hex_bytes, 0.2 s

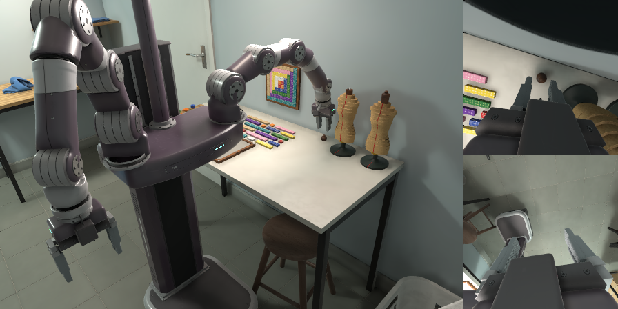R -318 508 496, 0 100 0, -75 0 -66, 94. L 391 686 1438, 14 97 18, 74 2 -67, 36. Base. Camera 1514, -3 49 87, 100 6 0

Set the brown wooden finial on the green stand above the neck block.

8008008008008008000007F581682D7E17DD7869EB800800800
